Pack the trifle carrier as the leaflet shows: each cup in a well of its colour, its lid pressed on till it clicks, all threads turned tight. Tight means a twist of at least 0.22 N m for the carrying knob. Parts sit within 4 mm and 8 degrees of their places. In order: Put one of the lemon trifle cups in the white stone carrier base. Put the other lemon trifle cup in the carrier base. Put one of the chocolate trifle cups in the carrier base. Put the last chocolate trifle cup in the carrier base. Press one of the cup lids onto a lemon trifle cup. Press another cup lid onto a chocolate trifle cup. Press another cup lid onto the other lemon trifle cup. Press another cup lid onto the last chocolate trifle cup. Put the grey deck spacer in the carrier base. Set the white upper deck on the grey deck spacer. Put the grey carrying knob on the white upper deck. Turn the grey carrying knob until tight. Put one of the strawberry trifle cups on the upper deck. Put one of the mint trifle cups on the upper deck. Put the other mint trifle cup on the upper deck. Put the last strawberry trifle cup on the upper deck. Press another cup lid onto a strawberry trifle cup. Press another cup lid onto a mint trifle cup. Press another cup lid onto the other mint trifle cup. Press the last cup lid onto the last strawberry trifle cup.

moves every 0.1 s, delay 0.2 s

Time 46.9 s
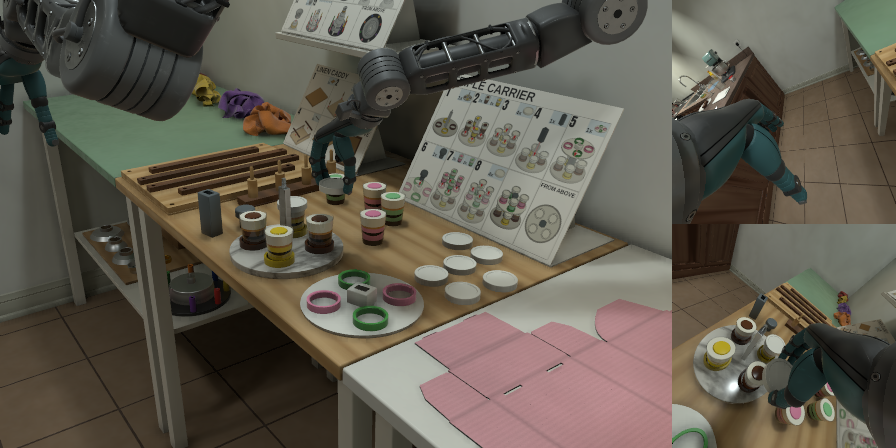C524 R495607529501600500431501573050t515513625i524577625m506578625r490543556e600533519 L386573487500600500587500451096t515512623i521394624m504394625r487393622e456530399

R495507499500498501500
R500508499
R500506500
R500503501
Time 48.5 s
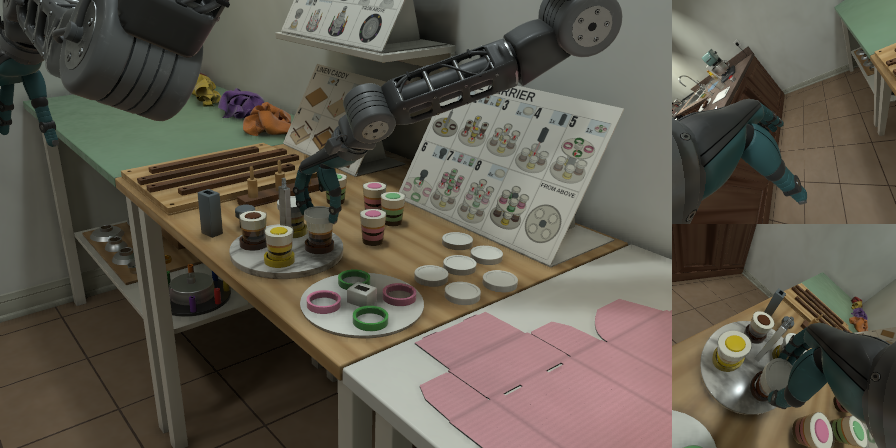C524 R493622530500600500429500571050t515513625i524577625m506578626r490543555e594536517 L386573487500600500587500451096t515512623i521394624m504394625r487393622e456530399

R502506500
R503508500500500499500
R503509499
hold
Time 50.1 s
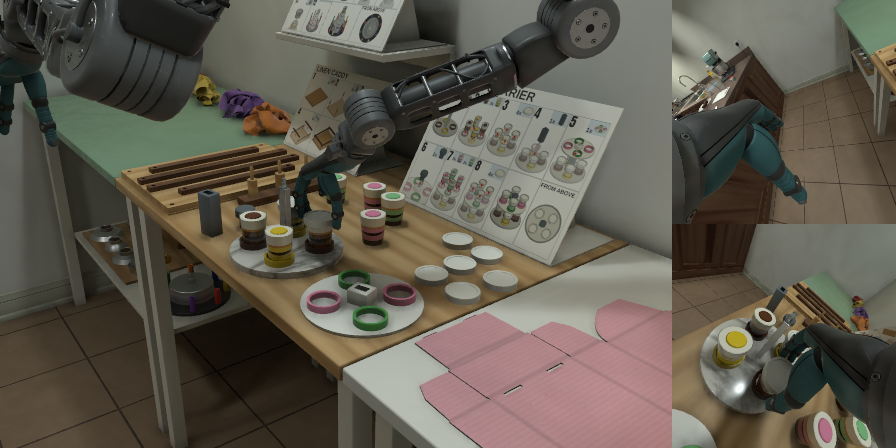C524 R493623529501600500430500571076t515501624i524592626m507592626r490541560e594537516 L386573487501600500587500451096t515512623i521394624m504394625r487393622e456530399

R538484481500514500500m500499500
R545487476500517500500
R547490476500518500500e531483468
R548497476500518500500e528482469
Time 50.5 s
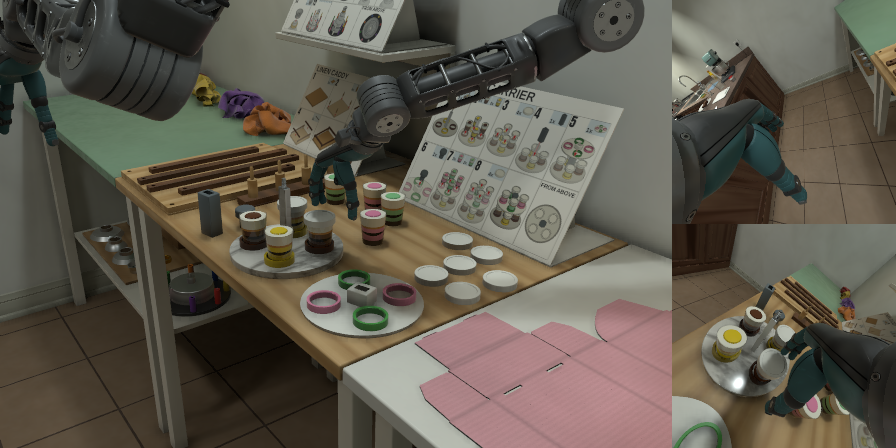C524 R507615522501600500444500583077t515501624i524593626m507592625r490540566e606532507 L386573487501600500587499451096t515512623i521394624m504394625r487393622e456530399

R548504476501518499500e523483469
R546516477501518499500
R542525478500518500500
R537531481500517500500
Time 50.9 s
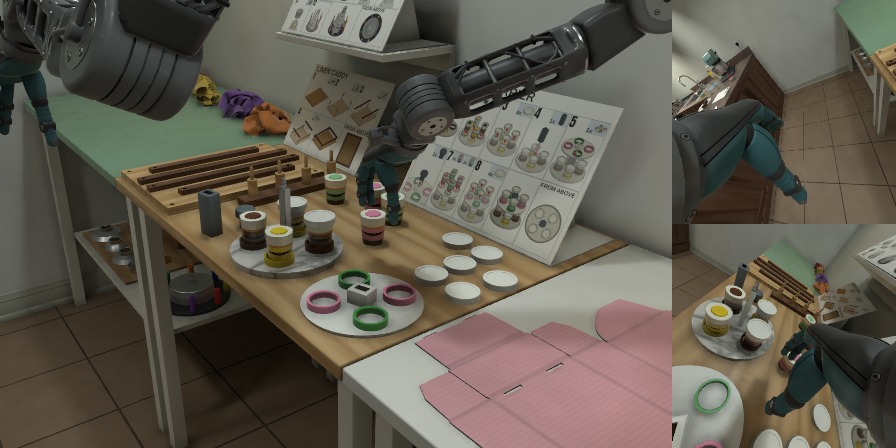C524 R524615514501600500464500593076t515501624i524593626m507592625r490541566e615525495 L386573487501600500587499451096t515512623i521394624m504394625r487393622e456530399

R531531484500516500500e496501487
R523526488500512500500e495505501
R516518493500507500500e496505504
R508510496500503499500e497502501
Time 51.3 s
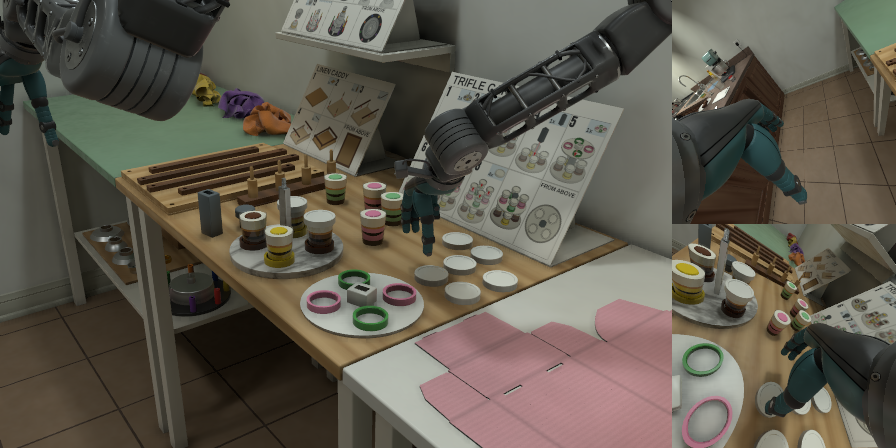C524 R538627506500600500487500599076t515501624i524593626m507592625r490541566e615525489 L386573487501600500587499451096t515512623i521394624m504394625r487393622e456530399

hold
hold
hold
hold
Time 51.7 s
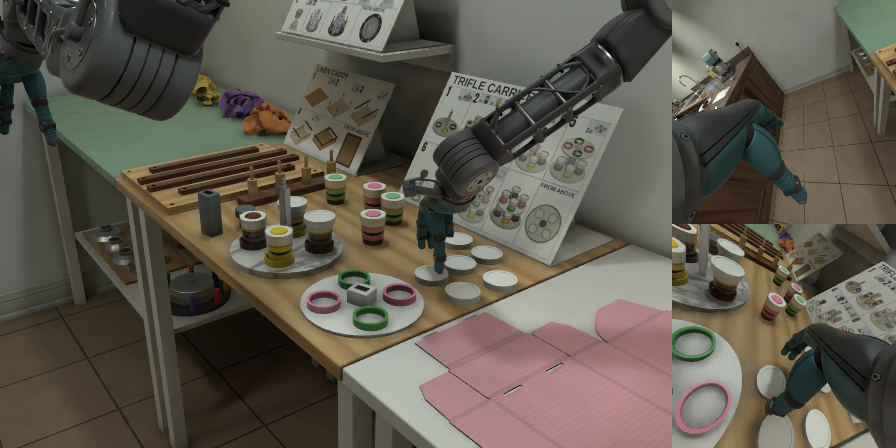C524 R541631505501600501491500600076t515501624i524593626m507592625r490541566e614525489 L386573487500600500587500451096t515512623i521394624m504394625r487393622e456529399

hold
R500509500t500505500i500496500m500495500
R500517500
R500520500t500505500m500495500
R500517500t500505500i500496500m500495500e491508507
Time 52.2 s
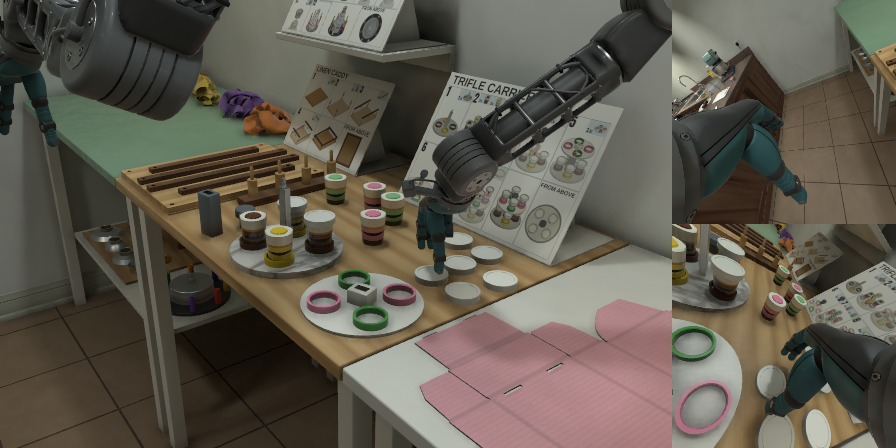C524 R541633505501600500491500600071t515503624i524590626m507589625r490541566e612527489 L386573487501600500587499451096t515512623i521394624m504394625r487393622e456530399

R500512500t500505500m500495500e494506509
R500506501t500504500i500496500m500495500
R500502500t500504500i500496500m500495500
Rt500504500i500496500m500495500
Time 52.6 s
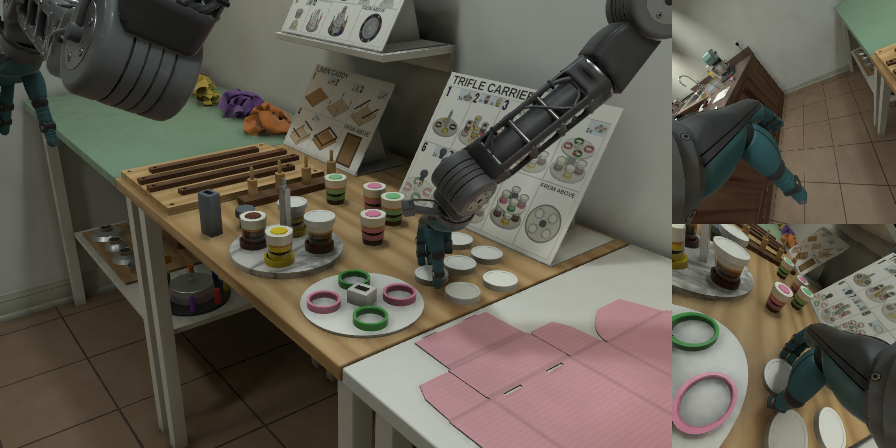C524 R541639505501600501491500600059t515510624i524585626m507582625r490541566e609529491 L386573487500600500587500451096t515512623i521394624m504394625r487393622e456530399

Rt500499500i500496500m500498500
Rt500499500i500495500m500500499
R500499500i500495500
Ri500495500
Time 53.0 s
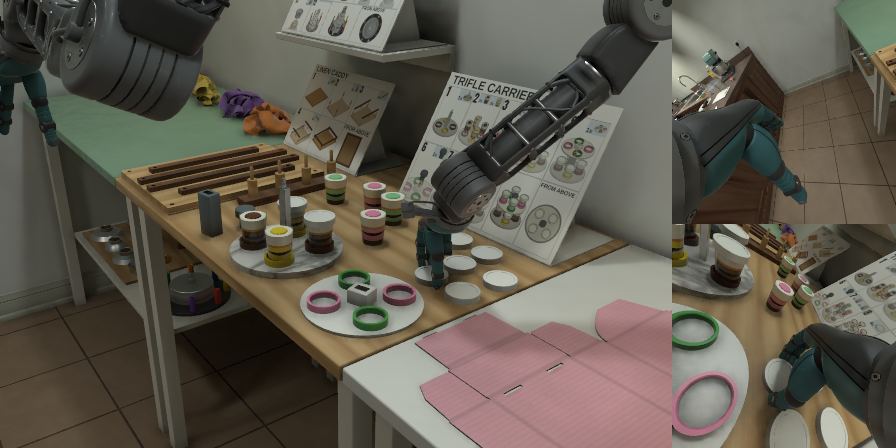C524 R541639505501600500491500600055t515510624i524580626m506580625r490541566e609529491 L386573487501600500587500451096t515512623i521394624m504394625r487393622e456530399

R500498500t500505500i500498499m500498500
R499497500t501516499i499495499m500493499r500500498
R495490500500497500500t502526496i499490498m500489498r500500497
R490482501500492500500t502527495i499487498m499488497r500500497
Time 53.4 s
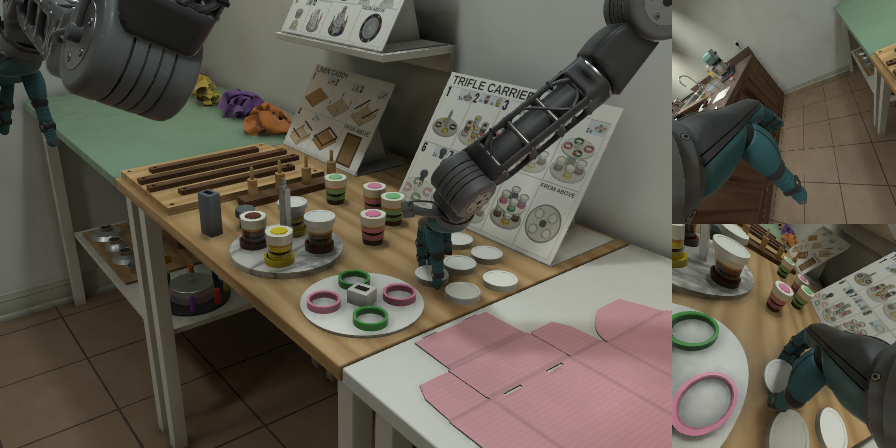C524 R541638505501600500491500600052t515511624i524578625m506579625r490541565e610529491 L386573487501600500587500451096t515512623i521394624m504394625r487393622e456530399

R483474503500487500500t502527495i499485498m499487497r500500497
R476469504500483500500r500500497
R471467505499481500500m500487497r500500497
R471468505499480500500t501527495r500501497
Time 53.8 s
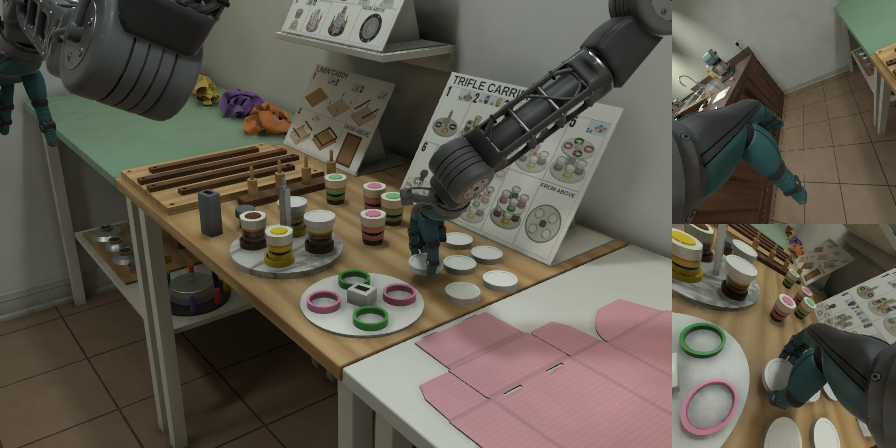C524 R536631506501600500478500598050t515513624i524578625m506578625r490541562e613527495 L386573487501600500587499451096t515512623i521394624m504394625r487393622e456530399

R471469505500481501500e502498528
R469470505500481501500r500501497
R467472506500481500500
R465476506500480500500
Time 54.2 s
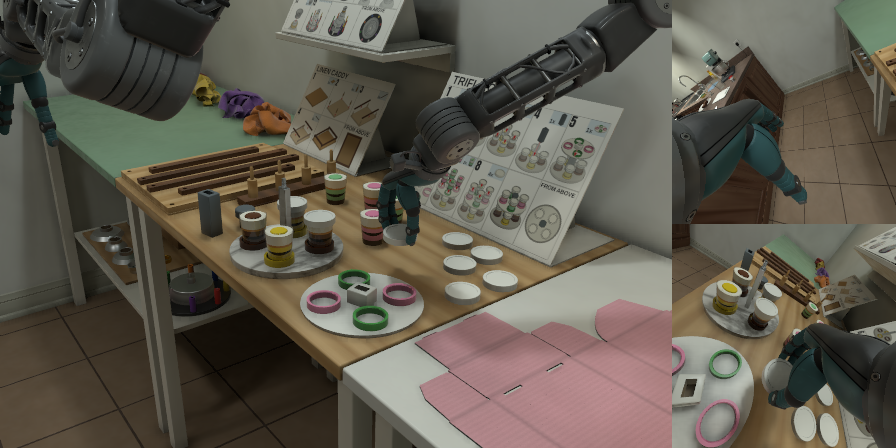C524 R522616508501600500450500586050t515512624i524577625m506578625r490542558e614526506 L386573487500600500587500451096t515512623i521394624m504394625r487393622e456529399

R463481505500480500500r500501499
R460486507500480501500
R458492507499481501500
R458497507499481500500
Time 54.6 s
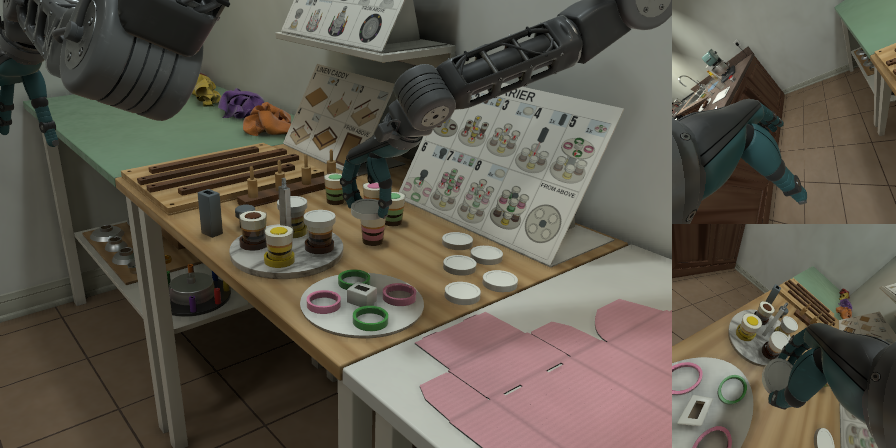C524 R507608510501600501428500569050t515512624i524577625m506578625r490543556e608529516 L386573487500600500587500451096t515512623i521394624m504394625r487393622e456530399

R457500507500481500500e467510529
R457500507500481500500
R458500508499481500500
R460500507499482500500
